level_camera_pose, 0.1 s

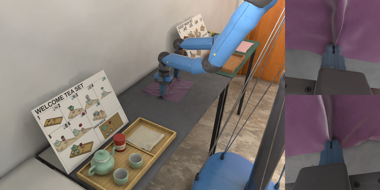R 230 835 1557, 0 100 0, -89 0 46, 2. L 125 836 1346, 0 100 0, 89 0 -45, 2. Base. Camera 863, 0 54 84, 100 -1 0
R557709639500600500411500546002 L531709587500600500589500455002 B500500500

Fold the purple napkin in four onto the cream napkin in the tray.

R558698639500600501410500543004 L533698586500600500590500457004
